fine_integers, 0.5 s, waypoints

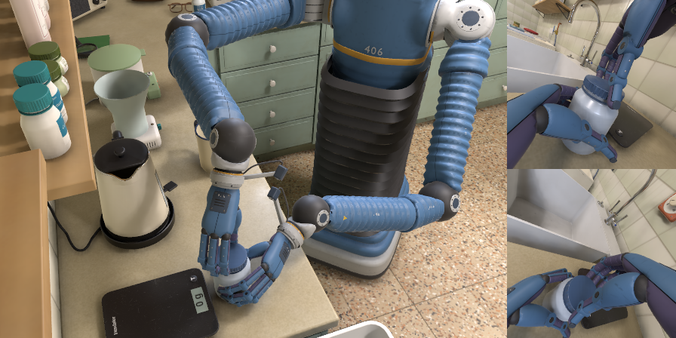R 991 -50 934, 0 0 -100, 99 16 0, 64, tips 13 4 144, 24 84 142, 6 83 142, -10 81 138. L 990 -68 856, 51 -79 -34, -85 -51 -10, 80, tips 14 1 144, 23 -93 142, 6 -94 142, -10 -98 137. Camera 1517 280 1724, -66 -34 -67, -44 90 -2
99079,-5006,93423,-20374,-23878,41,6427,1282,447,14423,2393,8422,14214,649,8326,14177,-1030,8080,13751,98963,-6756,85581,19048,-11699,14096,7995,1441,103,14378,2312,-9337,14174,592,-9449,14198,-1041,-9770,13678

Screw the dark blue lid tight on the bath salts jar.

98982,-4516,93134,-29928,-9600,76,5101,1760,2063,14551,2168,7064,14003,592,7525,14075,-1030,7680,13751,98952,-6704,85687,19066,-11669,14088,6495,1829,-4267,14484,2113,-5739,13693,558,-7291,13766,-1042,-9019,13663
